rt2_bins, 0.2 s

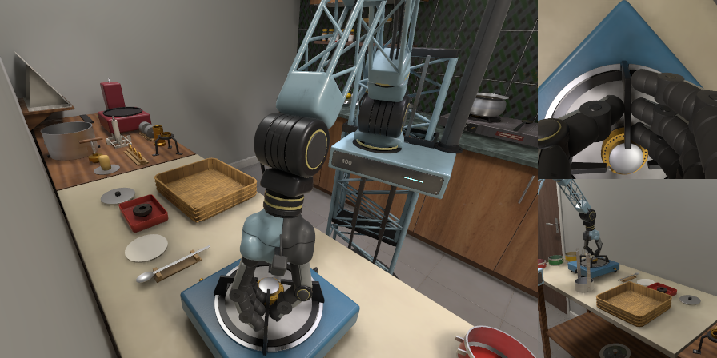R 751 33 128, 23 4 -97, 49 -87 8, 5, tips 0 -15 176, 30 12 177, 0 13 178, -30 14 178. Camera 1006 203 534, -73 -50 -47, -58 82 3

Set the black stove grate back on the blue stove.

0 128 128 134 128 128 128 217 128 121 128 128 135 129 128 134 128 128 135 128
